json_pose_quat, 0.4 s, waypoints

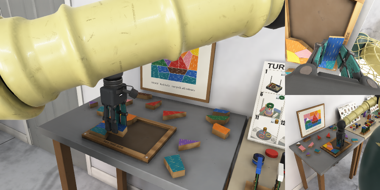R 536 -188 72, 0 -1 -100, -100 7 0, 38. Base. Camera 0 -597 455, 81 45 -38, 48 -87 -1
{"arm": {"position": [0.536, -0.188, 0.072], "rotation": [0.002, 0.682, -0.731, 0.003], "gripper": 0.038}, "base": [0.000, 0.000, 0.000]}

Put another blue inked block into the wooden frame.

{"arm": {"position": [0.528, -0.188, 0.068], "rotation": [0.002, 0.690, -0.724, -0.001], "gripper": 0.033}}
